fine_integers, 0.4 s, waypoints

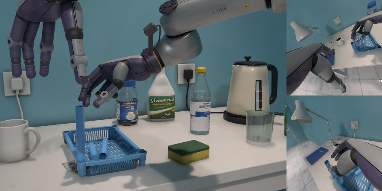R 698 168 177, -10 76 -64, 98 17 5, 28, tips 17 29 137, 24 73 138, 6 74 138, -11 31 88. L 553 309 261, 0 0 -100, -99 -12 0, 106, tips 17 12 136, 28 -115 137, 6 -116 138, -18 -116 134. Camera 105 503 310, 76 -62 -18, -63 -77 -1
69793,16843,17691,-15192,-18532,-7596,2754,1658,2938,13683,2445,7334,13760,550,7350,13761,-1090,3071,8766,55293,30876,26085,23514,-20829,11,10560,1654,1208,13575,2840,-11490,13726,550,-11557,13784,-1765,-11606,13377

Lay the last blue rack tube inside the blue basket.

69176,19561,15263,-15190,-18551,-7589,3146,1658,2738,13683,2445,7534,13760,550,7550,13761,-1088,3076,8782,55303,30887,26096,23515,-20835,14,10560,1653,1207,13576,2840,-11490,13726,550,-11557,13784,-1765,-11606,13377
